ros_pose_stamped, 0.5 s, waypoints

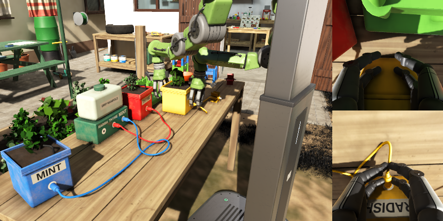R 344 -79 50, 6 2 -100, -25 97 0, 0, tips 18 -5 147, 18 9 146, -18 13 146, -18 -13 144. L 532 -24 71, -11 -3 -99, 26 -96 0, 27, tips 18 22 146, 18 -22 147, -18 -21 147, -18 22 147. Base. Camera -372 984 542, 61 -70 -38, -75 -66 -1
right_pose: {position: {x: 0.3437, y: -0.0791, z: 0.0499}, orientation: {x: -0.126, y: 0.992, z: 0.005, w: 0.030}}
right_gripper: {position: 0.0000}
right_thumb: {thumb_x: 0.0181, thumb_y: -0.0048, thumb_z: 0.1470}
right_index: {index_x: 0.0184, index_y: 0.0085, index_z: 0.1464}
right_middle: {middle_x: -0.0184, middle_y: 0.0130, middle_z: 0.1456}
right_ring: {ring_x: -0.0184, ring_y: -0.0129, ring_z: 0.1444}
left_pose: {position: {x: 0.5325, y: -0.0240, z: 0.0709}, orientation: {x: 0.989, y: 0.132, z: -0.059, w: 0.007}}
left_gripper: {position: 0.0272}
left_thumb: {thumb_x: 0.0184, thumb_y: 0.0216, thumb_z: 0.1463}
left_index: {index_x: 0.0184, index_y: -0.0215, index_z: 0.1470}
left_middle: {middle_x: -0.0184, middle_y: -0.0213, middle_z: 0.1470}
left_ring: {ring_x: -0.0184, ring_y: 0.0217, ring_z: 0.1467}
base: {forward: 0.0000, left: 0.0000, turn_left: 0.000}

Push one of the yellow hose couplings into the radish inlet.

right_pose: {position: {x: 0.3418, y: -0.0801, z: 0.0493}, orientation: {x: -0.127, y: 0.991, z: 0.005, w: 0.031}}
right_gripper: {position: 0.0321}
right_thumb: {thumb_x: 0.0182, thumb_y: -0.0225, thumb_z: 0.1465}
right_index: {index_x: 0.0184, index_y: 0.0243, index_z: 0.1467}
right_middle: {middle_x: -0.0184, middle_y: 0.0230, middle_z: 0.1466}
right_ring: {ring_x: -0.0184, ring_y: -0.0230, ring_z: 0.1468}
left_pose: {position: {x: 0.5383, y: -0.0224, z: 0.0733}, orientation: {x: 0.990, y: 0.129, z: -0.050, w: 0.008}}
left_gripper: {position: 0.0273}
left_middle: {middle_x: -0.0184, middle_y: -0.0214, middle_z: 0.1461}
left_ring: {ring_x: -0.0184, ring_y: 0.0212, ring_z: 0.1465}
